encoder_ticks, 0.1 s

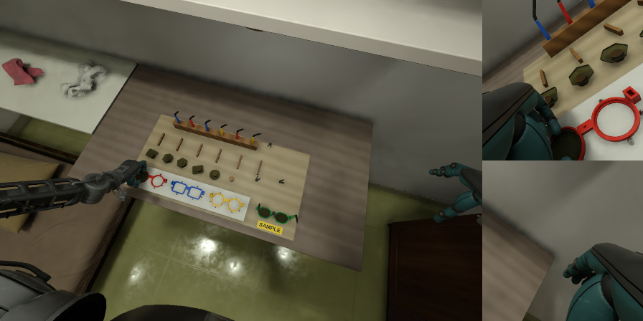R joints 72 98 -77 128 -113 54 -142, 449 -409 341, 0 0 -100, 100 0 0, 96, tips 15 -12 123, 21 106 124, 4 106 125, -13 107 122. L joints -32 89 -30 108 -26 -21 115, 319 478 26, 0 0 -100, -100 -3 0, 18, tips 17 -24 108, 17 -70 110, 6 -43 74, -10 -40 66. Torso joints 463. Base. Head 17 69. Camera 213 17 821, 35 11 -93, 30 -96 0
2872,3165,1170,3504,764,2661,435,96,15,-12,123,21,106,124,4,106,125,-13,107,122,1681,3055,1712,3273,1752,1806,3353,18,17,-24,108,17,-70,110,6,-43,74,-10,-40,66,463,0,0,2048,2244,2831

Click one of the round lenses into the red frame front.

2872,3166,1170,3504,765,2661,434,96,15,-12,123,21,106,124,4,106,125,-13,107,122,1682,3084,1723,3334,1830,1765,3298,41,15,-9,109,15,-86,109,6,-43,74,-10,-40,67,463,0,0,2048,2244,2831
